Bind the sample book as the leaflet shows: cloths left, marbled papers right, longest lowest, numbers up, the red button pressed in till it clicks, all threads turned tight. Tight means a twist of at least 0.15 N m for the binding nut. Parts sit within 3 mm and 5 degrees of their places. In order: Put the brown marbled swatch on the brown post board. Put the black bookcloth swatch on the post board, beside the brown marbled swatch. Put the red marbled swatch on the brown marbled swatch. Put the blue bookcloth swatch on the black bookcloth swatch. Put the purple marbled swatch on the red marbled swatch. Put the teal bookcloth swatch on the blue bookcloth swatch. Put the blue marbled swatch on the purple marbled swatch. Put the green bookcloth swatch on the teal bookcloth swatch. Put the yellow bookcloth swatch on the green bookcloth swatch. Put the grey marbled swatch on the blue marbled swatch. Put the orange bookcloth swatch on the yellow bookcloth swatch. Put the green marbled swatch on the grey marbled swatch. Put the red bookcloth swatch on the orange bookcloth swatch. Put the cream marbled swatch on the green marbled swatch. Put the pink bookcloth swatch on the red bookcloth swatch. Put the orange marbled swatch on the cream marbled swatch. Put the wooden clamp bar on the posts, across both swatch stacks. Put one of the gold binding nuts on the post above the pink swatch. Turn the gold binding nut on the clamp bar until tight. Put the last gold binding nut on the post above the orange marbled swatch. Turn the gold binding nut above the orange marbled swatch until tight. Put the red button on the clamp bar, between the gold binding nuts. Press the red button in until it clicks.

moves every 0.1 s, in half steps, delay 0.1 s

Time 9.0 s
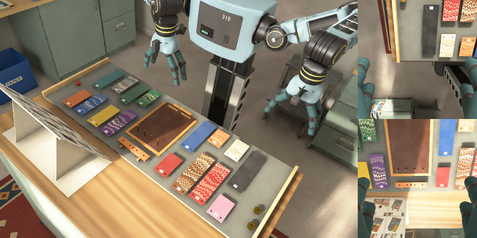C546 R501636435500600500578500438112t519434631i519566631m481566631r481434631e476592506 L594638390500600500422500563112t519566631i519434631m481434631r481566631e647584446

R499560503e501558497 L499560503e498556497
R499556503e501558497 L499554503e498556497
R501552504e502556499 L501552504e499554498
R501552504e502556499 L501552504e499554498
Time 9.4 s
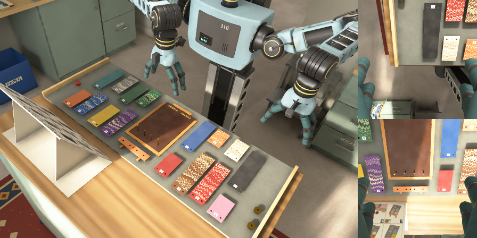C546 R501647435500600500578501438112t519434631i519566631m481566631r481434631e476601506 L594648390500600500422500563112t519566631i519434631m481434631r481566631e647593445

R501552504e503554498 L501550504e498554497
R499546503e503552498 L499546503e496552498
R499534503e506546498 L499534503e494544499
R499518503
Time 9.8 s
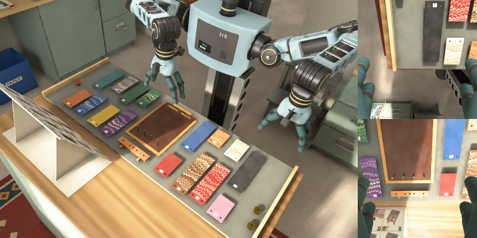C546 R501655435500600500578500438112t519434631i519566631m481566631r481434631e476610506 L594657390500600500422500563112t519566631i519434631m481434631r481566631e647602445

hold
hold
hold
hold
